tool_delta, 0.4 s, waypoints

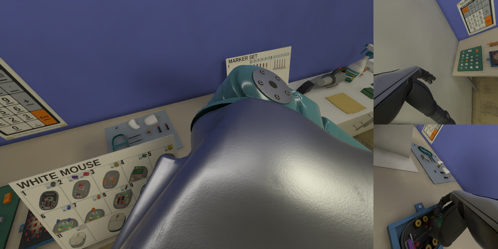R 126 621 319, -1 100 0, -75 -1 66, 0, tips 17 35 105, 21 55 107, 6 44 64. L -502 216 -374, 0 100 0, 93 0 -36, 96, tips 15 12 123, 21 -106 124, 4 -106 125. Base. Head -69 51. Camera 1455, 0 78 63, 100 0 0

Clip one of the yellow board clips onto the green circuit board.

R501499503501500500501t501509497i500491496m500501498 L501499500500500500500 B500500500
